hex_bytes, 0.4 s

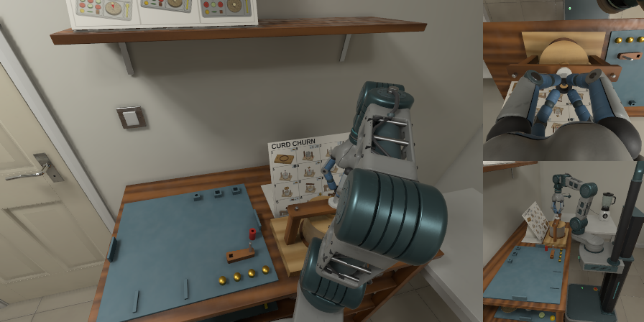R 287 437 433, 0 100 0, -83 0 55, 25, tips 0 -19 158, 20 0 157, 0 24 157, -23 0 157. Base. Head -13 38. Camera 708, 0 62 79, 100 0 0

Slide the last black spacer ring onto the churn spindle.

804802890800800800F06800800800800800800800800800800800800800800800800800
